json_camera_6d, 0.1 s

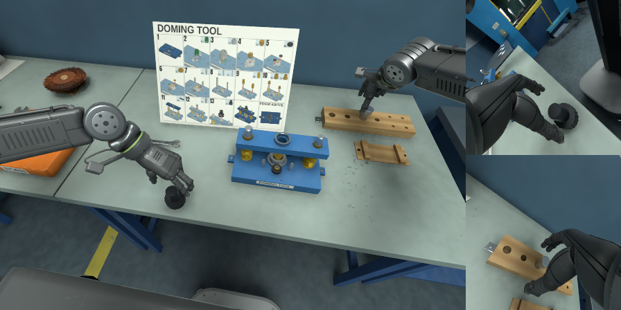R 379 -155 640, -1 61 79, 36 -74 57, 69, tips 13 -2 104, 20 80 106, 6 80 105, -8 34 55, -18 33 50. L -150 73 529, 0 59 81, -96 -24 17, 78, tips 12 6 105, 20 -84 106, 6 -84 106, -8 -34 55, -18 -33 50. Base. Head 9 53. Camera 547, 0 -60 -80
{"right": {"position": [0.379, -0.155, 0.640], "rotation": [-0.932, -0.292, 0.216, 0.363, -0.739, 0.567], "gripper": 0.069, "thumb": [0.013, -0.002, 0.104], "index": [0.020, 0.080, 0.106], "middle": [0.006, 0.080, 0.105], "ring": [-0.008, 0.034, 0.055], "little": [-0.018, 0.033, 0.050]}, "left": {"position": [-0.150, 0.073, 0.529], "rotation": [-0.295, 0.769, -0.567, -0.956, -0.239, 0.172], "gripper": 0.078, "thumb": [0.012, 0.006, 0.105], "index": [0.020, -0.084, 0.106], "middle": [0.006, -0.084, 0.106], "ring": [-0.008, -0.034, 0.055], "little": [-0.018, -0.033, 0.050]}, "base": [0.000, 0.000, 0.000], "head": [0.164, 0.930]}

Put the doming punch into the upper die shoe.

{"right": {"position": [0.426, -0.164, 0.672], "rotation": [-0.915, -0.320, 0.244, 0.403, -0.733, 0.548], "gripper": 0.069, "thumb": [0.013, -0.002, 0.104], "index": [0.020, 0.080, 0.105], "middle": [0.006, 0.081, 0.105], "ring": [-0.009, 0.034, 0.055], "little": [-0.017, 0.033, 0.049]}, "left": {"position": [-0.150, 0.074, 0.529], "rotation": [-0.295, 0.768, -0.568, -0.956, -0.239, 0.173], "gripper": 0.078, "thumb": [0.013, 0.007, 0.105], "index": [0.020, -0.084, 0.106], "middle": [0.006, -0.084, 0.106], "ring": [-0.008, -0.034, 0.055], "little": [-0.018, -0.033, 0.050]}, "base": [0.000, 0.000, 0.000], "head": [0.164, 0.929]}
